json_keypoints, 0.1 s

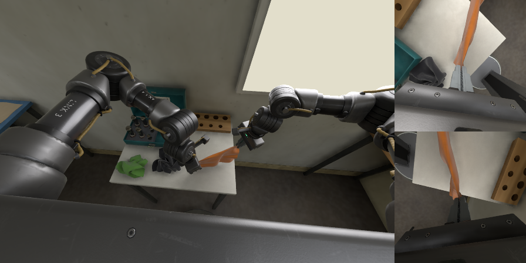R 469 -160 161, 6 21 -97, 88 46 16, 2. L 366 35 159, 19 -20 -96, -88 -47 -8, 2. Base. Head 5 55. Camera 122 6 742, 57 5 -82, 9 -100 0
{"right": {"points": [461.0, -185.8, 277.6, 459.0, -165.3, 158.9, 478.4, -155.2, 162.4]}, "left": {"points": [342.7, 59.8, 274.6, 356.1, 30.3, 158.5, 375.5, 40.7, 160.2]}, "base": [0.0, 0.0, 0.000], "head": [0.086, 0.959]}

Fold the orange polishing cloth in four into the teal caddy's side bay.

{"right": {"points": [475.1, -187.5, 277.4, 470.0, -166.9, 158.9, 486.4, -155.8, 161.8]}, "left": {"points": [336.8, 45.4, 275.0, 347.5, 14.7, 159.1, 363.9, 26.1, 159.3]}, "base": [-0.1, 0.0, 0.000], "head": [0.087, 0.959]}
